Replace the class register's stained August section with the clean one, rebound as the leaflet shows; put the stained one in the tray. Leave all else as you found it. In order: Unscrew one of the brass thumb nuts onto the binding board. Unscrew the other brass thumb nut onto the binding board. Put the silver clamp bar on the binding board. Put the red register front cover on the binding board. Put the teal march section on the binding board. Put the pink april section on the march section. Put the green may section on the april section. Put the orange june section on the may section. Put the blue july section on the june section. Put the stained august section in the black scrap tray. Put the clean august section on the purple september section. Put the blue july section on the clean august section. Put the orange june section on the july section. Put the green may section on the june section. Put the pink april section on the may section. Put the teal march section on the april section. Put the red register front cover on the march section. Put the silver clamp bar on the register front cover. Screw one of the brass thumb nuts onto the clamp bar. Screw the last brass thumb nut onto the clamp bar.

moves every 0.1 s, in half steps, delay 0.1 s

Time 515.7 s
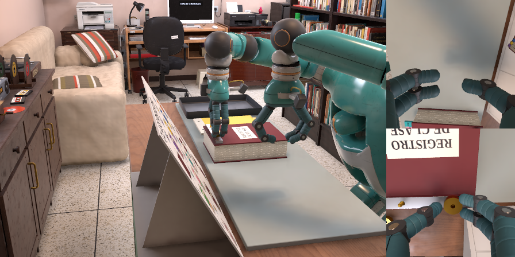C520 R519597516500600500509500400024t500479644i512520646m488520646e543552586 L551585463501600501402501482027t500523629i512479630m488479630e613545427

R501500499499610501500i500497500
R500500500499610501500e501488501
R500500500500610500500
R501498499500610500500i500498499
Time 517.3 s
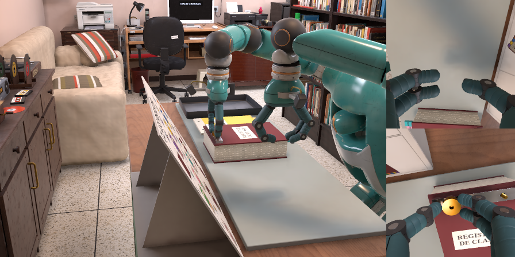C520 R519597515500600500496500600023t500479644i512518646m488520646e545544585 L551584463501600501402501482027t500523629i512479630m488479630e613545427

Ri500504501
R500500500t500502501i500497501m500498501
R499504499t500504500i500495500m500496500
R497506500t500505500m500495500
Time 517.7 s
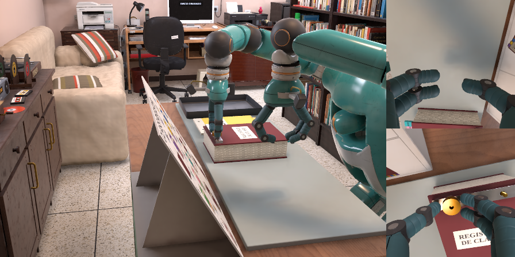C520 R519597515500600500497500600027t500478645i512521647m488522647e545544585 L551584463501600501402501482027t500523629i512479630m488479630e613545427

R499504499500490500500t500503499i500497499m500497499
R500502500500474500500t500513495i500490496m500490496
R500502500500452500500t500521490i500484493m500483493
R501500501500430500500
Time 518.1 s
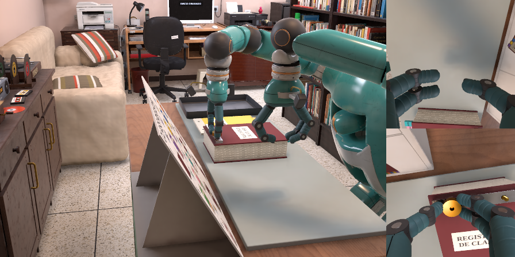C520 R519598515500600500488500599018t500482645i512516646m488519646e545545585 L551584463501600501402501482027t500523629i512479630m488479630e613545427

R501500501500410500500t500520491i500486495m500483494e498504504
R501500501500396500500t500520491m500483494
R501498504500390500500t500524488i500483493m500480492
R501500504500390500500t500522490i500485494m500482493
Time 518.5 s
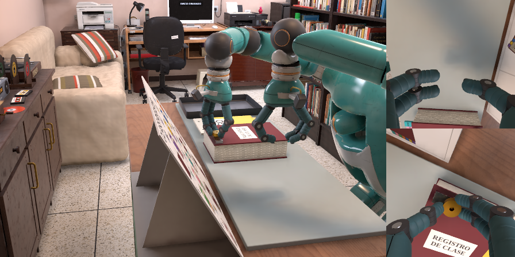C520 R519598515500600500431500572016t500483644i512514645m488517646e544547585 L551584463501600501402501482027t500523629i512479630m488479630e613545427

R501500504500390500500t500524488i500483493m500480492e496506501
R500500506501390499500t500526486i500482492m500479491
R498500504501390499500t500527486i500481492m500478491
R497500506500390500500t500526486m500479491e497504503
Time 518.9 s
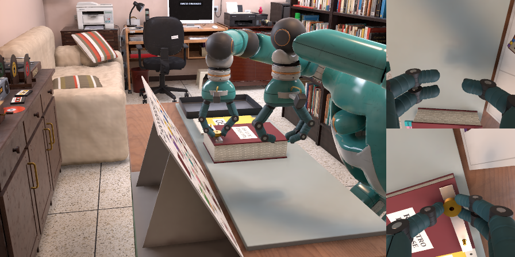C520 R520598515500600500400500497015t500483644i512514645m488517646e544549586 L551584463501600501402501482027t500523629i512479630m488479630e613545427

R497500506500390500500t500526487i500482492
R495500507500390500500
R494500505501390499500
R494500505501390499500t500525487m500480492e500502500
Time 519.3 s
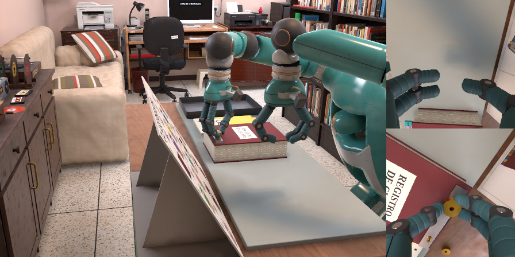C520 R520598516500600500435500424015t500484644i512514645m488517646e543551586 L551584463501600501402501482027t500523629i512479630m488479630e613545427

R493500504500392500500
R493500504500392500500t500524488i500483492m500481492
R493500501500390500500
R493500501501390501500
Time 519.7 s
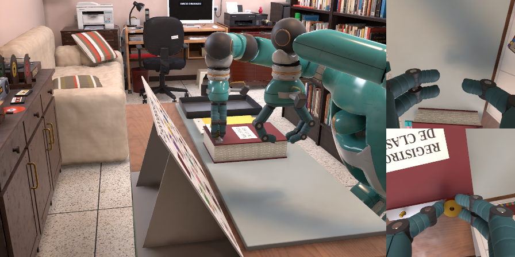C520 R519598516500600500512500401015t500484644i512514645m488517646e543552586 L551584463501600501402501482027t500523629i512479630m488479630e613545427

R493500501501390501500e501500499
R493500498500390500500
R493500498500390500500
R494500497500390500500
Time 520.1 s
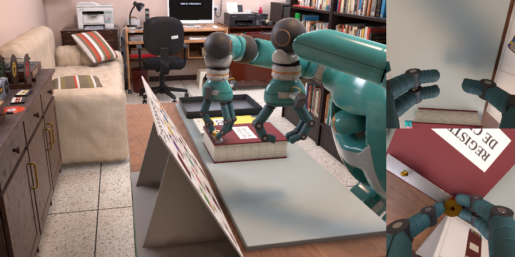C520 R519598516500600500582500443015t500484644i512515646m488517646e542554586 L551584463501600501402501482027t500523629i512479630m488479630e613545427

R496500496500390500500e500502494
R497500497500390500500
R497500497500390500500
R499500496500390500500e500500497
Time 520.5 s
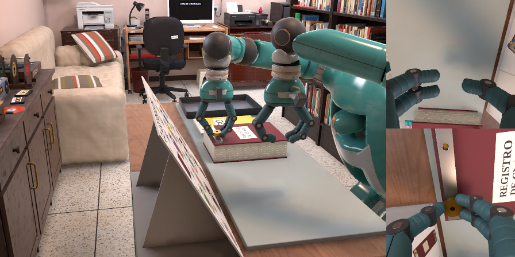C520 R518598516500600500598500522015t500484644i512515645m488518646e542555585 L551584463501600501402501482027t500523629i512479630m488479630e613545427

R500500497500390500500i500481492m500479491
R500498497500398500500
R501500499500436500500
R500500500t500521489i500483493m500481492
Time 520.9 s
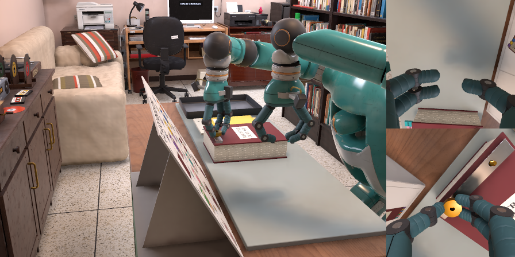C520 R518597515500600501552499586015t500484644i512514645m488518646e542556584 L551584463501600501402501482027t500523629i512479630m488479630e613545427

R500500500499496501500t500516493i500488496m500485495
hold
hold
Rt500516493
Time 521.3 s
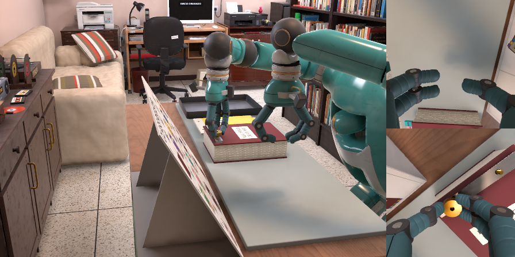C520 R518597515500600500542500591016t500484644i512515646m488518646e542556584 L551584463501600501402501482027t500523629i512479630m488479630e613545427

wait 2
R500502500
Rt500515494i500489496m500486495
hold
Rt500517492i500487495m500484494
Rt500520491i500485494m500482493
R499502499500502500500t500510496i500492497m500491497
R499502499500506500500t500499500i500500501m500500501
R500502500500530500500t500498500i500502500m500502500
R500502500500564500500t500497500i500503500m500502500e500492503
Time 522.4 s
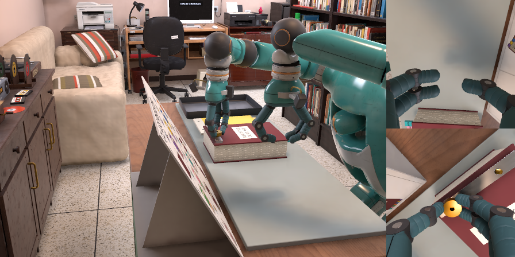C520 R518597515500600500544500590016t500483645i512515646m488518646e542556584 L551584463501600501402501482027t500523629i512479630m488479630e613545427

R497502500500590500500t500497500i500504500m500503500
R499498501499604501500t500497500i500503500m500503500
R500500500499608501500i500502500
R499500501500610500500t500499500i500502500m500500499e500496503
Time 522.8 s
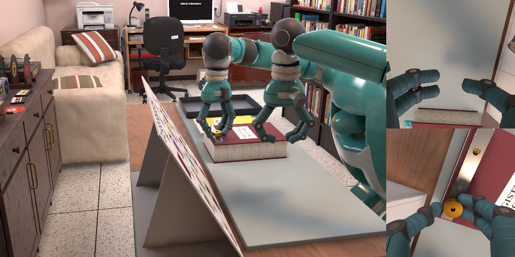C520 R518598515500600500583500556024t500479645i512519646m488521647e542555585 L551584463501600501402501482027t500523629i512479630m488479630e613545427

R500500503500610500500t500499500i500503500
R500498503500610500500e500492503
R500500503500612500500m500500501
R501498501500612500500m500501501
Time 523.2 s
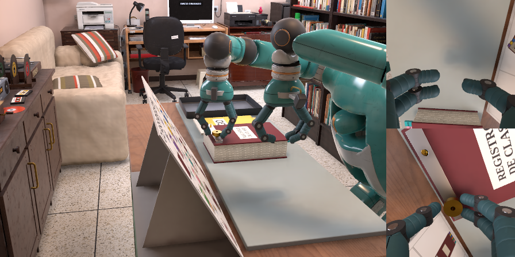C520 R518598516500600500594500467027t500478645i512522646m488522646e542554585 L551584463501600501402501482027t500523629i512479630m488479630e613545427

R501502501500610500500t500499500e500492503 Le501500501
R501500501500610500500 Le497508500
R501498501500610500500t500499501
R503498500500610500500
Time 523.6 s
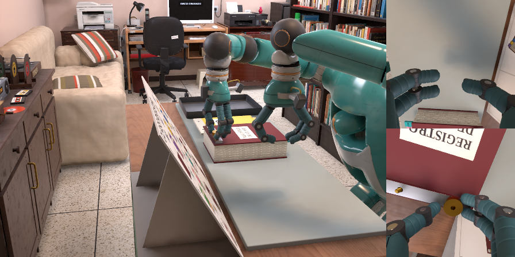C520 R518598516500600500548500412028t500477645i512522646m488523647e543553586 L551585463501600501402501482027t500523629i512479630m488479630e613545427

R503502500500610500500i500501500
R503502500500610500500e501492501
R501500499500610500500
R501498499501610501500
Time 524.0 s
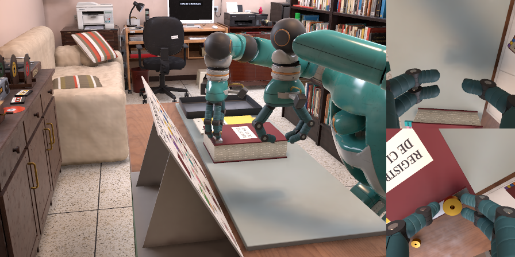C520 R519598516500600500467500405030t500476646i512523646m488523647e543552586 L551584463501600501402501482027t500523629i512479630m488479630e613545427

R503500497500610503500e503490500
R500500497499610501500
R499500499500610500500e506486500
R500500497500610500500
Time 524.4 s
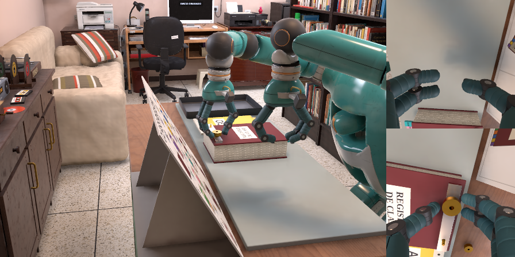C520 R519598516500600500405500470030t500476646i512523646m488523647e543550586 L551584463501600501402501482027t500523629i512479630m488479630e613545427

R500498497499610501500
R499500499499610501500
R499500499500610500500e506486497
R499500499500610500500
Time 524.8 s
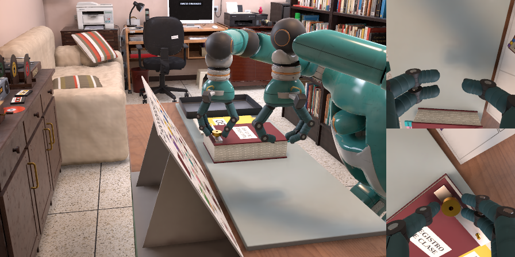C520 R519598515500600500414500551030t500476646i512523646m488523647e544548586 L551584463501600501402501482027t500523629i512479630m488479630e613545427

R499500499500610500500
R497500500500610500500
R497500500500586500500
R500500500500542500500
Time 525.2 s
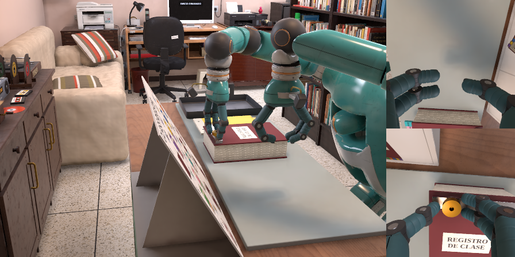C520 R519598515500600500480500598030t500476646i512523646m488523647e545546585 L551584463501600501402501482027t500523629i512479630m488479630e613545427

hold
hold
hold
Rt500506500i500495500m500495500
hold
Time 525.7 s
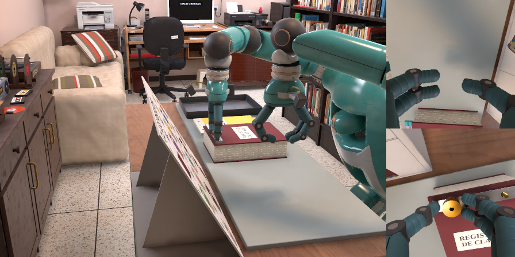C520 R519598515500600500498500600029t500476646i512523646m488523647e545546585 L551584463501600501402501482027t500523629i512479630m488479630e613545427

R500498500t500506500m500495500
Rt500501500i500495500m500496500
R500500500t500512495i500493498m500492497
Rt500522489i500486494m500484493
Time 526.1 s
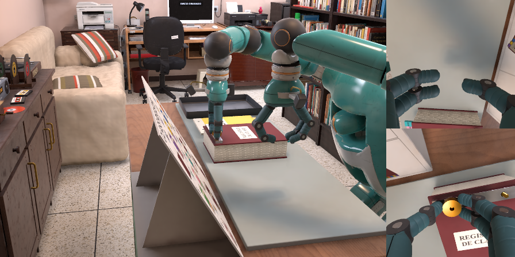C520 R519597515500600500498500600020t500481646i512517647m488518647e545546585 L551584463501600501402501482027t500523629i512479630m488479630e613545427

R500500500500494500500t500523489i500486494m500484493
R500498500500484500500t500516493i500492497m500488496e503494500
R501498501500464500500t500516493i500492497m500488495
R501498501500440500500
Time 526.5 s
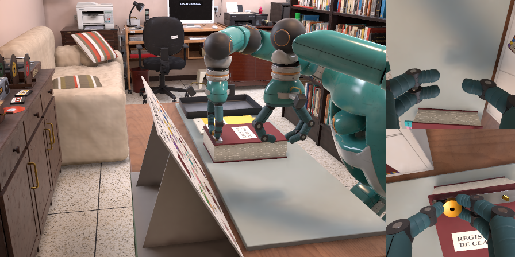C520 R519598515500600500492500600016t500483645i512515645m488517646e545545584 L551585463501600501402501482027t500523629i512479630m488479630e613545427

R501498501500420500500t500518493i500490497m500487495
R501498501500402500500t500520491i500488496m500484494
R501498504500392500500t500523489i500486494m500482493e497504506
R501498504500390500500t500523488i500486494
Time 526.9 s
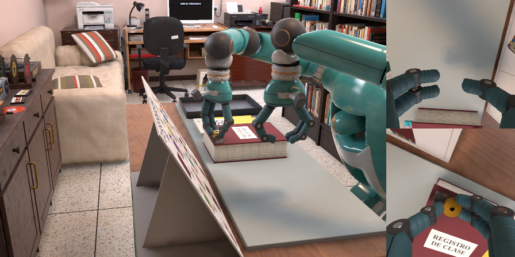C520 R519598515500600500439500579016t500483645i512515645m488517646e544547585 L551584463501600501402501482027t500523629i512479630m488479630e613545427

R501498504500390500500t500522489m500483493
R498498504500390500500i500487495m500484494
R498498504501390499500e500504503
R498498504501390499500
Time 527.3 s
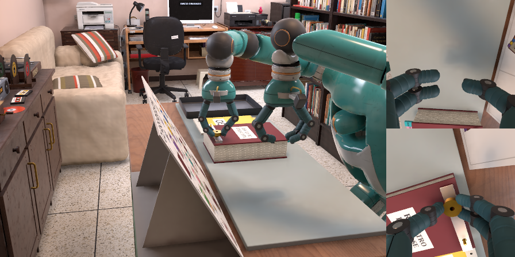C520 R520598515500600500400500497015t500484645i512515645m488516646e544549586 L551584463501600501402501482027t500523629i512479630m488479630e613545427

R497498506500390500500t500521490m500484493
R496498504500390500500
R496498504500390500500e498504504
R496498504501390499500
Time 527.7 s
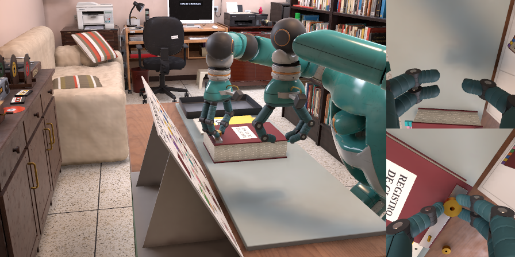C520 R520598516500600500427500431015t500484645i512515645m488516646e543551586 L551584463501600501402501482027t500523629i512479630m488479630e613545427

R494498503501390499500
R494498503500390500500e499502499
R496498501500390500500
R494498500500390500500
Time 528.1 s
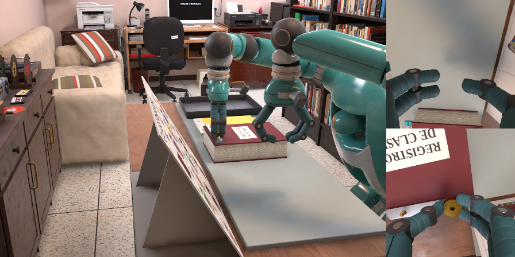C520 R519597516500600500513500401015t500484645i512516646m488516646e543552586 L551584463501600501402501482027t500523629i512479630m488479630e613545427

R494498500500390500500
R496498498500390500500e501502499
R496500498500390500500t500519491
R497498497500390500500
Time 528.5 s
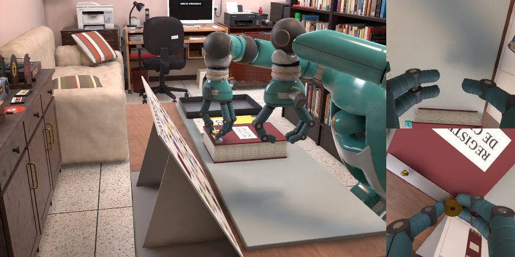C520 R518597516500600500582500443015t500484645i512516646m488517646e542554586 L551585463501600501402501482027t500523629i512479630m488479630e613545427

R497498497500390500500
R497498497500390500500e500502494
R500498497500390500500
R500498497500390500500
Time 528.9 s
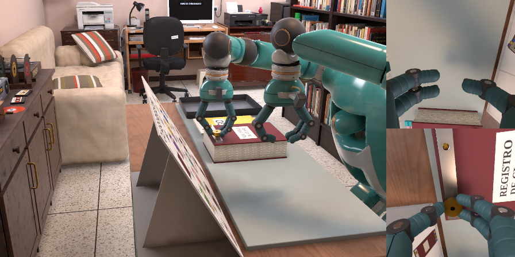C520 R518597516500600500598500522015t500484645i512516646m488517646e542555585 L551584463501600501402501482027t500523629i512479630m488479630e613545427

R500498497500390500500e500498497
R501498499500390500500
R501498499500414500500
R500498500500458500500t500517492i500489495m500485494
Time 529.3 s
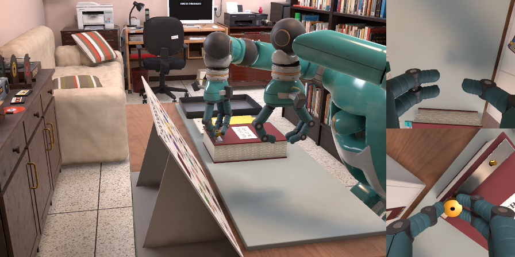C520 R518597515500600500559500581015t500484645i512516646m488517646e542555584 L551585463501600501402501482027t500523629i512479630m488479630e613545427

Rt500513495i500492497m500489496
hold
Ri500491497m500488496
R500500500500502500500t500507497i500495498m500494498
R500500500500506500500t500501500i500499500m500499500
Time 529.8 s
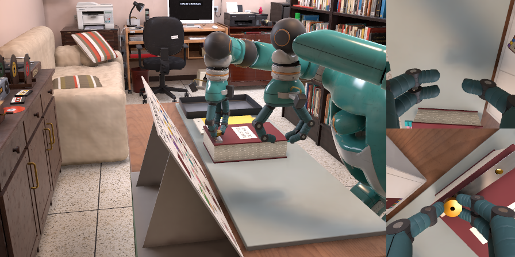C520 R518597515500600500543500590016t500484645i512516646m488517646e542556584 L551584463501600501402501482027t500523629i512479630m488479630e613545427

R500500500500528500500t500499500i500501500m500501500
R499500501500564500500t500498500i500503500m500503500
R499500501500590500500t500497500i500504500m500503500e500492503
R499500501500604500500m500503500
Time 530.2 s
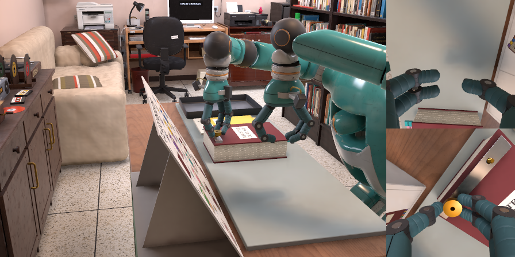C520 R518597515500600500570500571021t500481645i512519646m488520647e542556584 L551584463501600501402501482027t500523629i512479630m488479630e613545427

R500498503501608501500t500498500i500502500
R500500503500610500500e498496504
R500500503499610501500t500498500
R500500503500610500500t500498500i500501500
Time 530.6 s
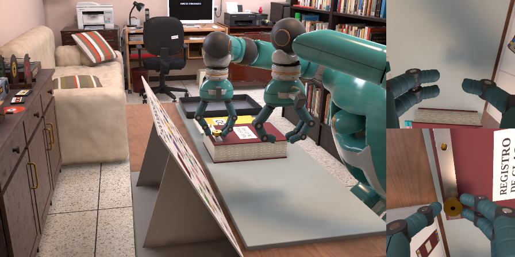C520 R518597516500600500600500508026t500479645i512521646m488522647e542555585 L551584463501600501402501482027t500523629i512479630m488479630e613545427

R501502501500610500500t500498500e501492501 Le499500501
R501500501500610500500i500501501
R501498501500610500500t500499500
R501500501500608500500i500501500m500501500e501492501
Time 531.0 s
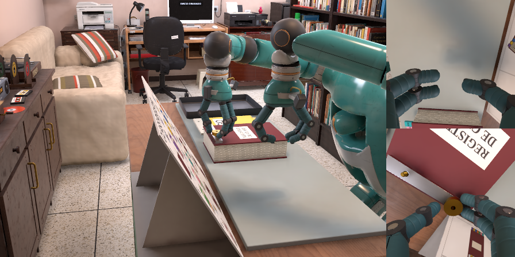C520 R518597516500600500566500425029t500477645i512522646m488522647e542553586 L551585463501600501402501482027t500523629i512479630m488479630e613545427

R503500500500608500500
R503498500499610501500
R503500500500610500500
R500502500500610500500e503488500
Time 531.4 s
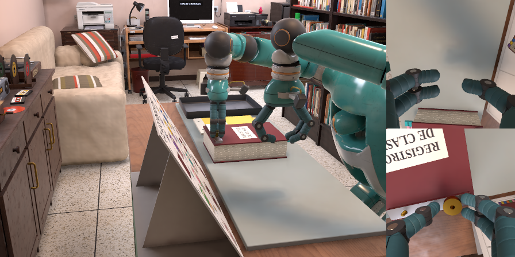C520 R519597516500600500489500401030t500476645i512523646m488523647e543552586 L551584463501600501402501482027t500523629i512479630m488479630e613545427

R501500499500610500500
R501498499500610500500
R501500499500610500500
R501500499501610501500e504488499
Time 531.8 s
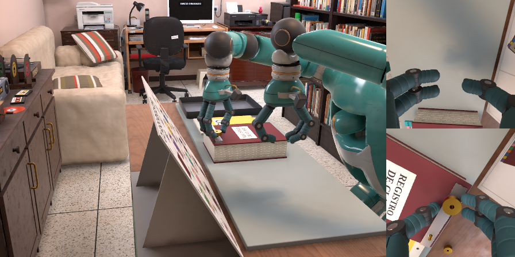C520 R519597516500600500419500441030t500476645i512523646m488523647e543551586 L551584463501600501402501482027t500523629i512479630m488479630e613545427

R502500496500608503500
R500500497499608501500
R499500499500610500500
R499500499500610500500e506488500
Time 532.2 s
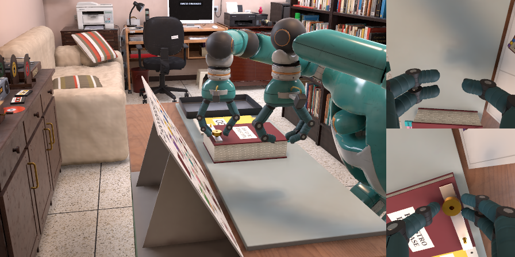C520 R519597516500600500402500519030t500476645i512523646m488523647e544549586 L551584463501600501402501482027t500523629i512479630m488479630e613545427

R500500497499610501500
R499498499499610501500
R497498500500610500500e506486497
R497500500500610500500
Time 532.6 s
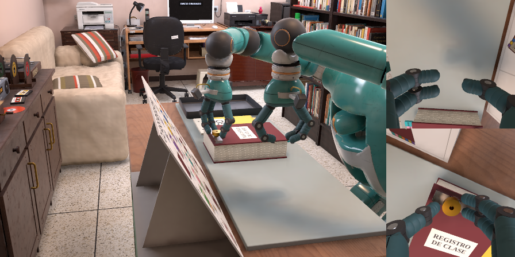C520 R519597515500600500448500586030t500476645i512523646m488523647e544547585 L551584463501600501402501482027t500523629i512479630m488479630e613545427

R499500499500584500500
R500500500500540500500
R500500500
hold
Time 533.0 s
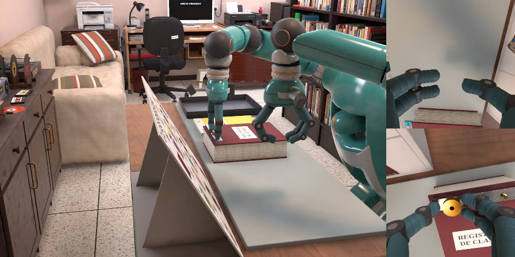C520 R519597515500600500495500600030t500476645i512523646m488523647e545545585 L551584463501600501402501482027t500523629i512479630m488479630e613545427

R500500500500500500500
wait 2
Rt500505500i500496500m500495500
hold
R500502500t500505500i500496500m500495500
Rt500504500i500496500m500495500
Rt500506498i500496499m500495499
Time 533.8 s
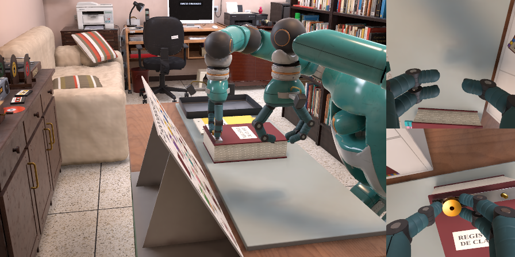C520 R519597515500600500495500600023t500480646i512520646m488519647e545545585 L551584463501600501402501482027t500523629i512479630m488479630e613545427

Rt500518492i500488496m500486495
Rt500528485i500480491m500479490
Rt500526486i500481492m500480491
R499498501500494500500t500525488m500480492
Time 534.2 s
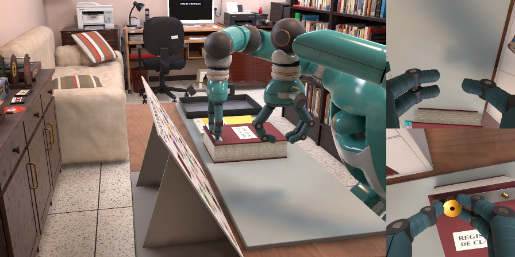C520 R519598515500600500495500600016t500484644i512516645m488516646e545545585 L551584463501600501402501482027t500523629i512479630m488479630e613545427

R499498501500484500500t500525488m500480492
R500498500500464500500t500526487i500481493m500479491
R501498501500440500500i500482493
R501498501500418500500e500500506
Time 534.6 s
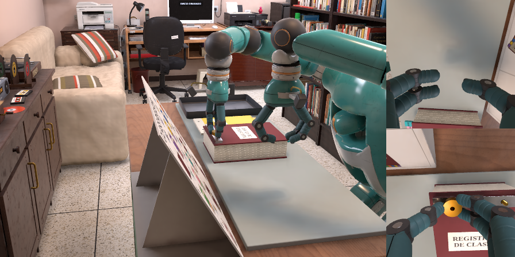C520 R519597515500600500475500597015t500484644i512515645m488516646e545546585 L551584463501600501402501482027t500523629i512479630m488479630e613545427

R500498503500402500500t500524488i500483493m500480492
R500498503500394500500
R500500503500392500500t500523489i500484494m500481492
R498500504500390500500
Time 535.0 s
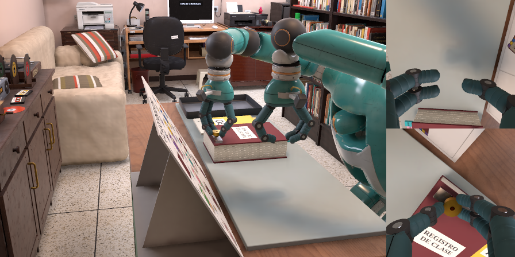C520 R519597515500600500422500563015t500484644i512515645m488516646e544547585 L551584463501600501402501482027t500523629i512479630m488479630e613545427

R498500504501390499500i500485494m500482492e499504501
R498500504501390499500
R498500504500390500500t500522490m500483493
R497500503499392499500
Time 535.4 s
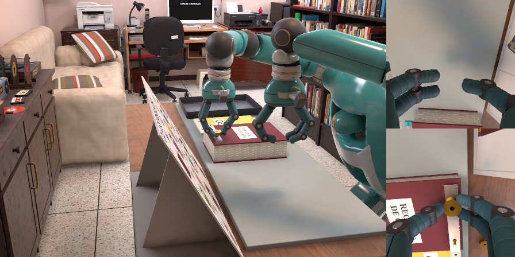C520 R520597516500600500403500474015t500484645i512516646m488516646e544549586 L551584463501600501402501482027t500523629i512479630m488479630e613545427

R496500504501392499500e500504503
R496500504501390499500
R497500503500390500500t500521490i500486494
R496500501500390500500
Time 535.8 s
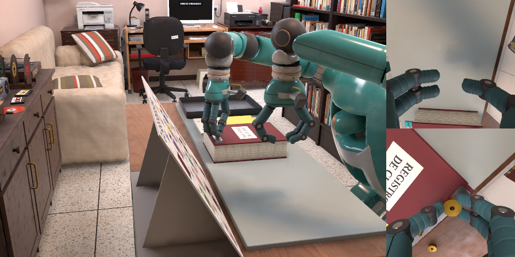C520 R519597516500600500453500412015t500484645i512516646m488516646e543551586 L551584463501600501402501482027t500523629i512479630m488479630e613545427

R496500501501390499500e500504494
R496500501501390499500
R496500501500390500500
R496500498500392500500
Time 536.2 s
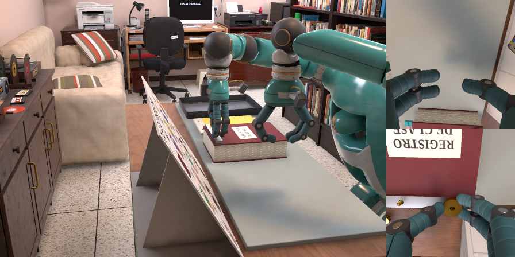C520 R519597516500600500534500406015t500484645i512516646m488516646e543553586 L551584463501600501402501482027t500523629i512479630m488479630e613545427

R496500498500392500500e502500496
R496500498500390500500
R499500499500390500500
R499502499500390500500
